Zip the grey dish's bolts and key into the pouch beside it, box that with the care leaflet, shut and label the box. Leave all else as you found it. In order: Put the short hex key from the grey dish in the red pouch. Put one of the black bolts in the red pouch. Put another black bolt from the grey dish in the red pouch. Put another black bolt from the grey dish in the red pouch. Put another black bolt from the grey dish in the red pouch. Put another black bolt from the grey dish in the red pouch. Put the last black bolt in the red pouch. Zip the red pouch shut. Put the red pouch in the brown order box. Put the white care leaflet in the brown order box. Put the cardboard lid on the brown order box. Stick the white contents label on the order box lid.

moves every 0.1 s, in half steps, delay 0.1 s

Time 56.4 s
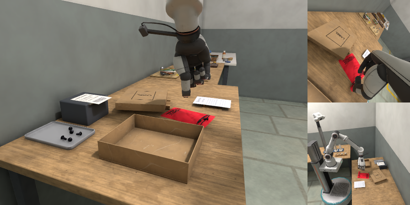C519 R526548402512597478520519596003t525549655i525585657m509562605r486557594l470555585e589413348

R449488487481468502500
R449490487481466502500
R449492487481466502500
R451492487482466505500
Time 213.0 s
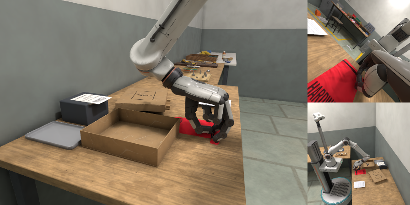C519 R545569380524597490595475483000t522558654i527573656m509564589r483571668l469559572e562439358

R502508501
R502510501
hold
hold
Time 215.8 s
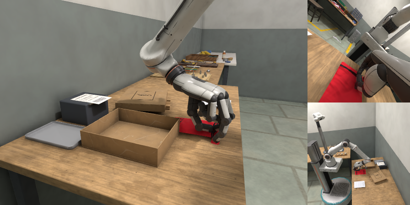C519 R546569381518596478586474456000t522558654i527573656m509564589r481580674l469559572e565442368

Rr500499500
Rr501504500
Rr502507500
Rr502509500
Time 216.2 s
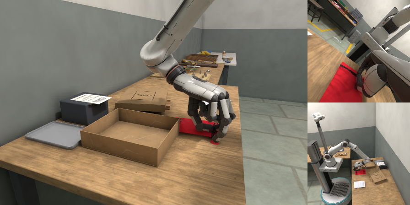C519 R546569381518596478586474456000t522558654i527573656m509564589r481580673l469559572e565442367

Rr503509502
R503508499504500500500r502508504
Rr500501503
Rr498495501
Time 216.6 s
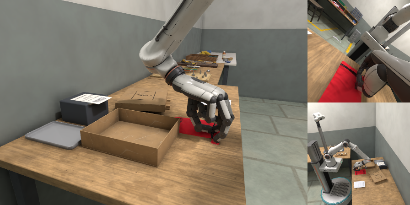C519 R545570381518596479586474455000t522558654i527573656m509564589r484585672l469559572e565442367

Rr498492501
Rr498492500
Rr498492500
Rr499495501
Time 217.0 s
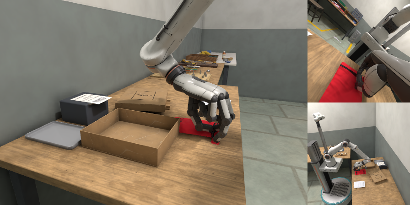C519 R546569381518596478586474456000t522558654i527573656m509564589r481580673l469559572e565442367

Rr500498501
R499514497504508500500r502503502
R502514501504520500500r502506501
R504514502504528502500r502509501
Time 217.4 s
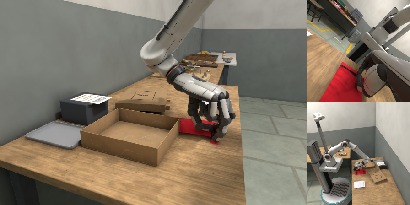C519 R546569381517596478584474453000t522558654i527573656m509564589r481580674l469559572e566442369

R505512503504528502500r503508500
R505510503503522499500r502505500
Rr500500501
Rr498494501
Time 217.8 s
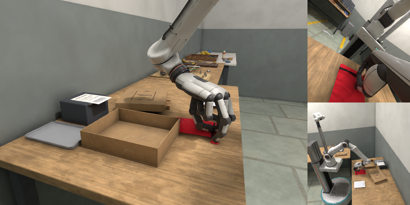C519 R546570382513596474575474439000t522558654i527573656m509564589r484588673l469559572e568442372

Rr497492501
R503508499504502500500r498492501
Rr498491500
Rr500490499
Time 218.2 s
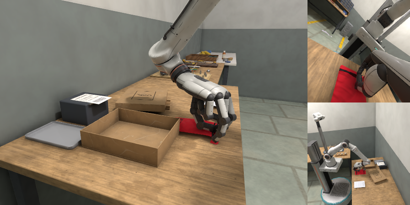C519 R547569382513596475575474439000t522558654i527573656m509564589r481584675l469559572e568441372

Rr501489497
Rr503490495
R496512498r504493496
Rr504496497
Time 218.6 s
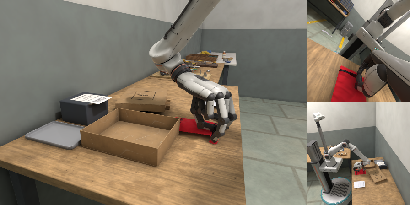C519 R547569382513596474575474440000t522558654i527573656m509564589r481579673l469559572e568441372

Rr503500498
Rr502503500
Rr500506503
Rr498505504
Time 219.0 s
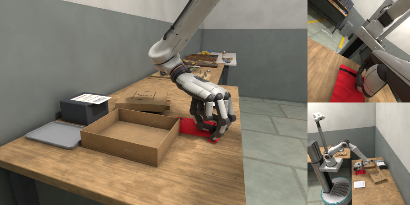C519 R546570382513596475575474439000t522558654i527573656m509564589r484580671l469559572e568442372

Rr496503503
Rr496502503
Rr496502503
hold
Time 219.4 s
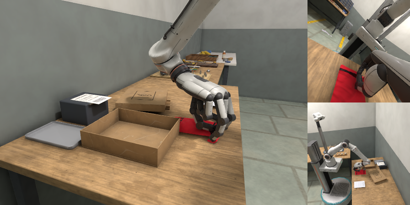C519 R547570382513596475575474439000t522558654i527573656m509564589r481580672l469559572e568441372

Rr499504503
Rr502507504
Rr502509504
Rr502510504
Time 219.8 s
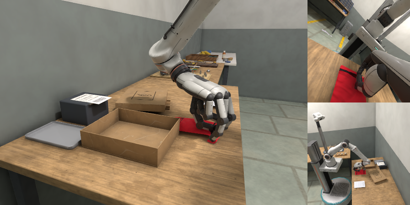C519 R546569382512596475575474439000t522558654i527573656m509564589r481580673l469559572e568441372

Rr503511504
Rr502511503
Rr500511503
Rr496508502
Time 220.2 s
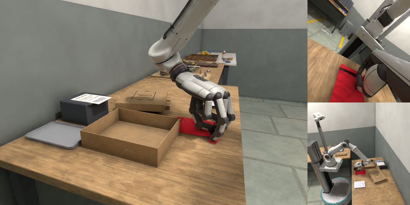C519 R546569382512596475575474438000t522558654i527573656m509564589r484585674l469559572e568441372

Rr496504502
Rr496499502
Rr497495501
Rr498492500
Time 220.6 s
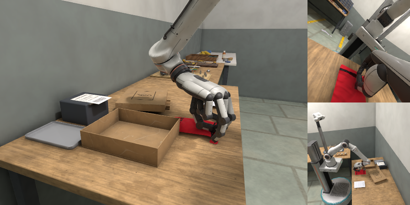C519 R547569382513596475575474439000t522558654i527573656m509564589r481585675l469559572e568441372

Rr501491499
Rr503491498
Rr504492497
Rr504492496
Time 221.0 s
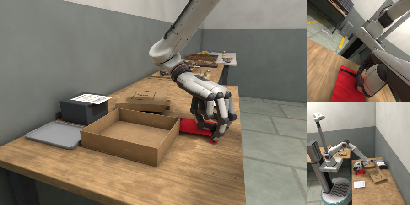C519 R547569382513596474575474439000t522558654i527573656m509564589r480582675l469559572e568441372

Rr503498498
Rr501504500
Rr497509503
Rr494512504
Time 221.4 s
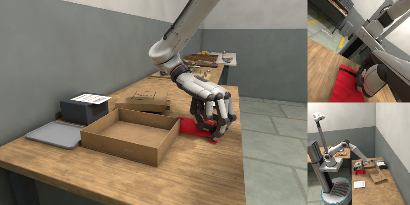C519 R546570382512596475575474439000t522558654i527573656m509564589r483581672l469559572e568442372

hold
Rr494510504
Rr496506503
Rr499502503
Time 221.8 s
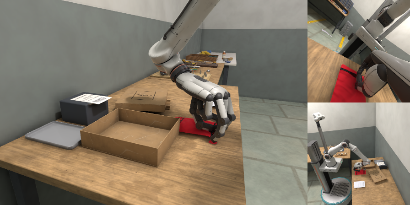C519 R546570382513596475575474439000t522558654i527573656m509564589r478586674l469559572e568442372

Rr502499502
Rr504497502
Rr504497502
Rr504498501
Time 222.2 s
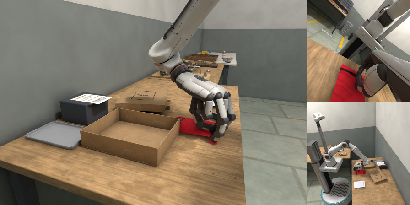C519 R546569382512596475575474439000t522558654i527573656m509564589r480585675l469559572e568441372

hold
Rr501500499
R505512503506506501500r499500498
R507512503508514502500r497501498
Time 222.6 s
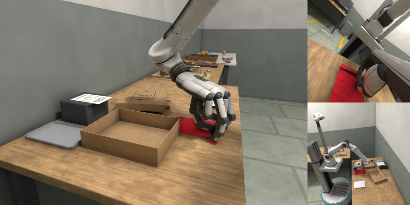C519 R546569382512596474574474438000t522558654i527573656m509564589r482585675l469559572e569441372

R506510505508518502500r496500499
R506508505508518502500r497498500
R503506504505514503500r499494501
Rr501492501
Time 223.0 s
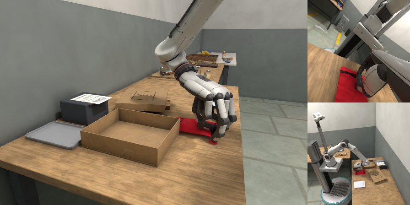C519 R548570383507597476567477429000t522558654i527573656m509564589r478588674l469559572e572439374

Rr503493501
Rr505493501
Rr505491499
Rr505489497
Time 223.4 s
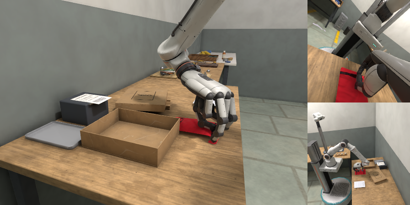C519 R547569383506597475566477429000t522558654i527573656m509564589r480588677l469559572e572439374

Rr504488495
Rr502489496
Rr499492496
Rr498495497
